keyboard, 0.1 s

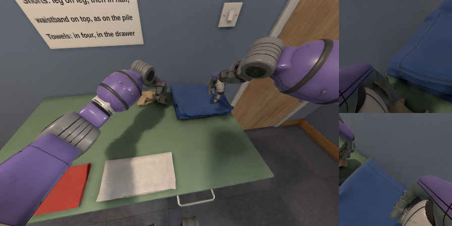R 187 313 374, 0 100 0, -15 0 99, 33, tips 15 23 124, 21 71 126, 4 71 125, -12 71 122. L -45 412 483, 0 100 -1, -38 0 -93, 50, tips 15 -14 124, 21 -79 126, 4 -79 126, -12 -80 122. Base. Head -9 49. Camera 1245, 0 75 66, 100 0 0

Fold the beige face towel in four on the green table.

L> f9
